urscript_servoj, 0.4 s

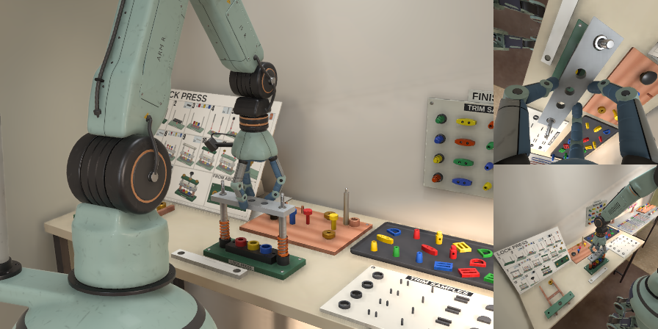R joints 12 14 124 3 36 3, 366 -79 141, -1 1 -100, 95 -30 -1, 46, tips 0 -37 146, 23 16 145, -22 16 145. Torso joints 288. Base. Camera -826 -505 610, 89 33 -30, 34 -94 -3
servoj([0.2136, 0.2390, 2.1641, 0.0575, 0.6323, 0.0486])
rq_move(173)
set_thumb([0.000, -0.037, 0.146])
set_index([0.023, 0.016, 0.145])
set_middle([-0.022, 0.016, 0.145])
set_torso([0.288])
set_base([0.000, 0.000, 0.0000])

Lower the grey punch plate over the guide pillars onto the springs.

servoj([0.2094, 0.3308, 2.1875, 0.0677, 0.5192, 0.0406])
rq_move(200)
set_thumb([0.000, -0.023, 0.142])
set_index([0.019, 0.006, 0.142])
set_middle([-0.018, 0.005, 0.142])
